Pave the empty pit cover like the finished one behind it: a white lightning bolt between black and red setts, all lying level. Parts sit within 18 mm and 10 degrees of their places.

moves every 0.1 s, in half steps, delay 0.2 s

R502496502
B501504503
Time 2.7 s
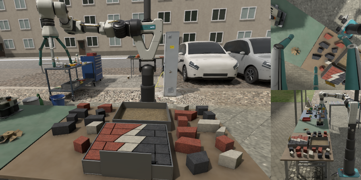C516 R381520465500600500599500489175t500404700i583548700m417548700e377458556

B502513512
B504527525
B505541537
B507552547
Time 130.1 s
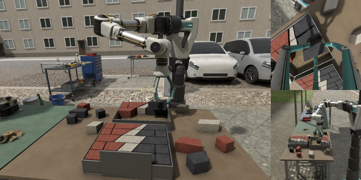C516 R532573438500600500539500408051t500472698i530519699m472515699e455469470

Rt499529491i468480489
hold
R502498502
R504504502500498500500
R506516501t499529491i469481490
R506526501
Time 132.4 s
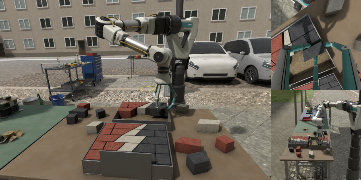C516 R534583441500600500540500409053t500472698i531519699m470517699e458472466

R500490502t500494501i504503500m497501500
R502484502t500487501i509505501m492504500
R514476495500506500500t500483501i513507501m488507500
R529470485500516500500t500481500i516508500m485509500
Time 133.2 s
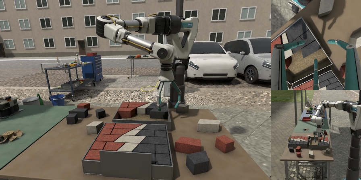C516 R539579438500600500530500405102t500444699i552530700m452527699e460471464

R656500408498592500500t500499500m499501500
R656506408498594500500
R649514415500590498500
R634520424498580498500
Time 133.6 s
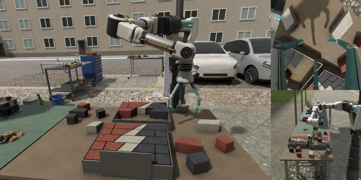C516 R564579422499600500479500402107t500440699i552530700m449530699e484475442

R603520443498562498500
R571518460498544500500
R540510478498526498500
hold
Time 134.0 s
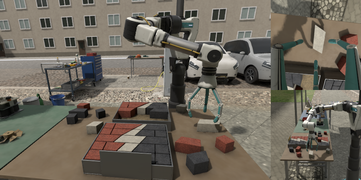C516 R582582411499600500444500417107t500440699i552530700m448530699e502480433

hold
hold
hold
hold
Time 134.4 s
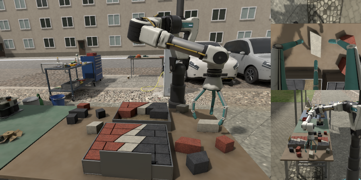C516 R584583410500600500439500420107t500440699i552530700m448530699e504481433

hold
R500498502
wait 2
R502518502t500506500i496498500m505497500
R502534502
R502542502500498502500i496497500
R502534502t500505500i496497500m505497500e510512499
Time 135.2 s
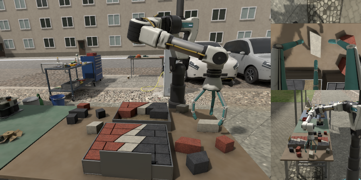C516 R584584410500600500440500420102t500443699i550529700m451528699e503481433

R502520504t500505500i496497500
R502510504500500500500t500505500i496498500m505497500
Rt500505500i496498500m504498500
Rt500505500i496498500m501500500
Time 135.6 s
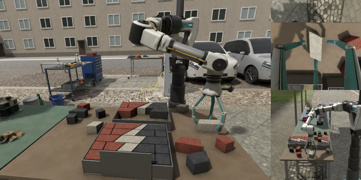C516 R584590410500600500440500420088t500451699i545525700m456525699e506483433

R502498502t500505500i496498500
Rt500505500i496498500
Rt500505500i496498500
Rt500505500i496497500
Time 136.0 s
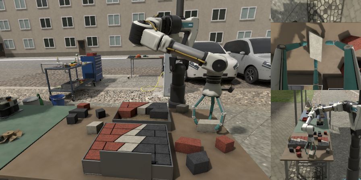C516 R584590410500600500440500420081t500457699i540523700m456525699e506483433

Rt500505500i496497500
Rt500505500i496497500
Rt500505500i495498500
Rt500505500i495498500
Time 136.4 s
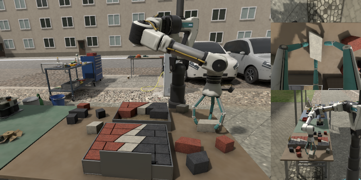C516 R584590410500600500440500420073t500463699i535520700m456525699e506483433

Rt500505500i495498500
Rt500505500i495497500
Rt500499500i495497500
Ri495497500
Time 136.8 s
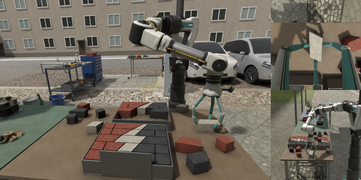C516 R584590410500600500440500420066t500468700i530517700m456525699e506483433

Ri499499500
Rt500514497i485491496m516491498
Rt500527493i470483489m532482494
Rt500536488i459476481m545475487
Rt500533489m543476488
Ri461474482m542477488
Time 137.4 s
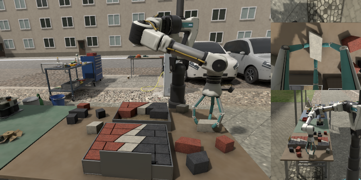C516 R584590410500600500440500420060t500469699i525516699m458523699e506484433

hold
Ri461473482m541478489
R502494502
R502490502
R502480502
R502466502
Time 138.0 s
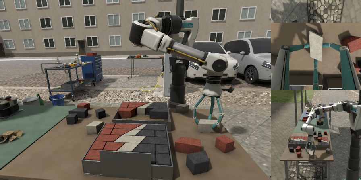C516 R584590410500600500440500420057t500471698i525516699m461522699e506483433

R500442504i460473481m540479488
R498414504
R487400509
R467406517
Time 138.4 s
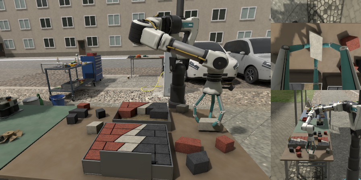C516 R584586410500600500440500420056t500471698i525516699m462522699e504480433

R436430530
R399458543
R372478553i460472481m539479489
R353490561
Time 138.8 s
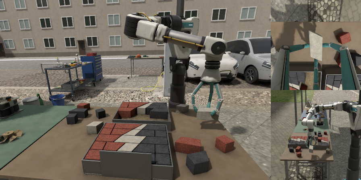C516 R580574411500600500440500420056t500471698i525516699m462523699e498475434

R345494564e360478601
R341494566
R341494566
R341494568i461472481
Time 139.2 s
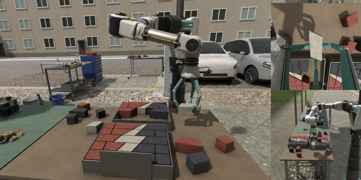C516 R555572421500600500440500420056t500471698i526515699m463523699e472471450

R341494568
R341496568
R347498566
R359502561
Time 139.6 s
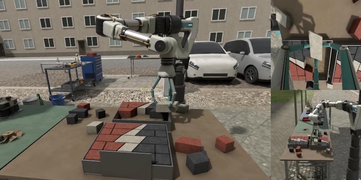C516 R530572431500600500440500420056t500471698i526515699m463523699e454469473

R384502550
R417502537
R448500525
Rt501531490i461473482m537478489
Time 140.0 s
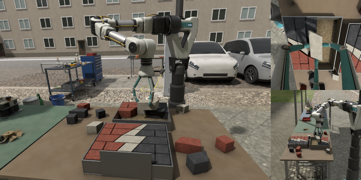C516 R508573440500600500440500420056t500471698i526515699m463523699e444466495

hold
R498494502500502500500
Rt501531490i460472481m536478489
hold
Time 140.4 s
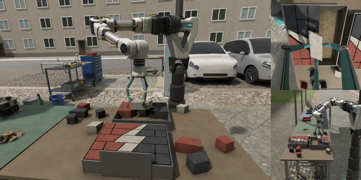C516 R503573442500600500440500420056t500471698i526515699m463523699e444466498

R502494504
R507496507500506500500
R511498513500510500500
R511502513498510500500t501532490m535479489
